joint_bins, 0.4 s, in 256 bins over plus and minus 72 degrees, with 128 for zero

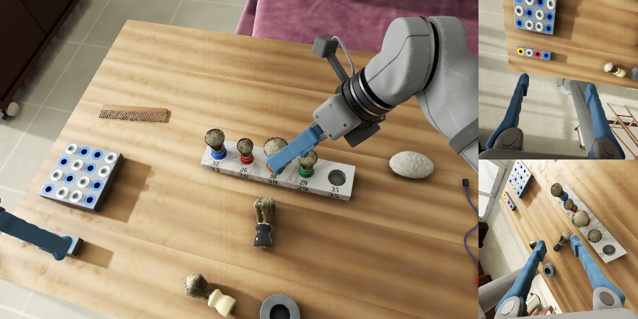R joints 79 63 -74 83 -95 95 -40, 576 -341 189, 9 54 -83, 50 -75 -43, 55. L joints 95 27 -84 97 136 -120 84, 518 81 223, 0 0 -100, -46 -89 0, 124. Camera 298 -256 718, 48 0 -88, -18 -98 -10

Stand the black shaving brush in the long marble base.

136 116 116 130 109 149 171 113 128 128 128 128 128 128 128 255
